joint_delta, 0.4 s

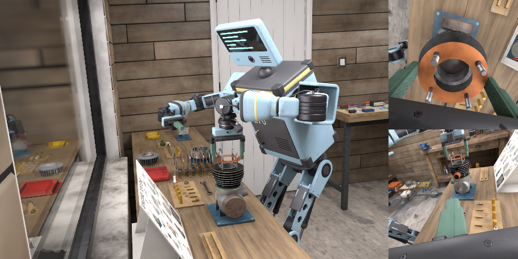R joints 64 74 -44 104 156 -64 93, 446 -263 277, 3 98 -18, 100 -3 0, 0. L joints 126 44 -95 107 97 -89 -48, 492 201 242, 1 -1 -100, 94 -34 2, 103. Torso joints 405. Base. Camera 1268 1295 672, -49 -84 -23, -86 51 -6

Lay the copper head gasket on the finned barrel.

R498499499498499500498501 L479500476503476532502497 T502 B500500500
